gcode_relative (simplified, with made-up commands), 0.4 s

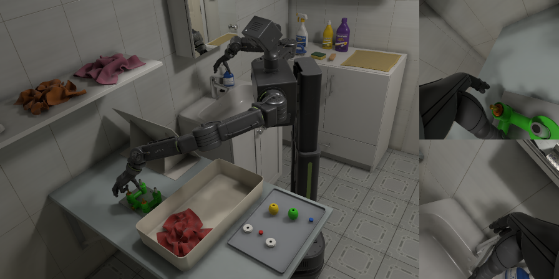R 273 -537 206, 0 0 -100, 90 -43 0, 81, tips 13 -10 103, 18 89 104, 3 90 105, -11 90 102, -24 88 86. L 719 323 74, -1 -1 -100, -97 -26 1, 81, tips 13 10 103, 19 -89 104, 5 -89 106, -8 -34 55, -18 -33 50. Base. Camera 250 1432 1038, 7 -83 -55, -99 0 -11

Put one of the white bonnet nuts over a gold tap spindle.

T2 G91 G1 X-3.4 Y2.0 Z8.2 A0.0 B0.1 C0.7 S73.3
T2 M100 (thumb) 0.0 -10.0 1.2
T2 M100 (index) 0.2 6.0 0.8
T2 M100 (middle) 0.3 6.2 -0.1
